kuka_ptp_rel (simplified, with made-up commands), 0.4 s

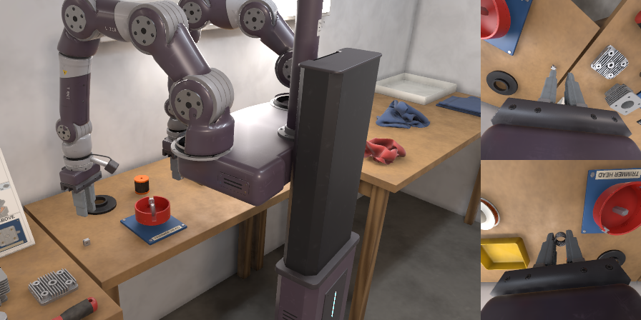R joints -23 44 32 98 -5 6 28, 369 -60 916, 0 -1 -100, 0 100 -1, 22. L joints 14 37 38 95 2 11 -1, 389 268 936, -1 -1 -100, -24 97 -1, 20. Torso joints 863. Base. Camera -506 846 1558, 53 -74 -43, -80 -59 4

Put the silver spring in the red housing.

R: PTP_REL {A1 -13.97, A2 4.10, A3 -3.28, A4 -7.77, A5 0.29, A6 6.95, A7 13.68}
R: GRIP(16.7)
L: PTP_REL {A1 -0.04, A2 0.03, A3 -0.02, A4 -0.03, A5 -0.08, A6 0.03, A7 0.12}
